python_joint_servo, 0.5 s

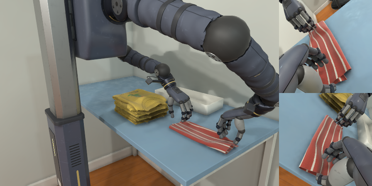R joints 6 75 -38 82 122 -65 -113, 333 -436 45, 0 5 -100, -4 100 5, 36, tips 15 21 124, 21 72 125, 4 72 125, -12 73 121, -28 75 109. L joints 49 4 -96 90 44 -43 6, 322 -191 44, 1 -5 -100, -6 100 -5, 48, tips 15 -15 125, 21 -79 125, 4 -79 125, -13 -79 122, -27 -81 110. Torso joints 805. Base. Camera -325 -818 442, 55 78 -30, 81 -58 -2
right.servo_j([0.099, 1.304, -0.669, 1.437, 2.127, -1.138, -1.972])
right.gripper.move(0.036)
right.move_thumb(0.015, 0.021, 0.124)
right.move_index(0.021, 0.072, 0.125)
right.move_middle(0.004, 0.072, 0.125)
right.move_ring(-0.012, 0.073, 0.121)
right.move_little(-0.028, 0.075, 0.109)
left.servo_j([0.857, 0.075, -1.681, 1.570, 0.774, -0.742, 0.112])
left.gripper.move(0.048)
left.move_thumb(0.015, -0.015, 0.125)
left.move_index(0.021, -0.079, 0.125)
left.move_middle(0.004, -0.079, 0.125)
left.move_ring(-0.013, -0.079, 0.122)
left.move_little(-0.027, -0.081, 0.110)
torso.move(0.805)
base.move(0.000, 0.000, 0.000)

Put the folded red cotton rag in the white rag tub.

right.servo_j([0.119, 1.237, -0.681, 1.364, 2.086, -1.161, -2.009])
right.move_index(0.021, 0.071, 0.125)
right.move_ring(-0.012, 0.074, 0.121)
left.servo_j([0.834, 0.062, -1.700, 1.505, 0.786, -0.697, 0.072])
left.gripper.move(0.050)
left.move_ring(-0.013, -0.080, 0.122)
left.move_little(-0.027, -0.082, 0.110)
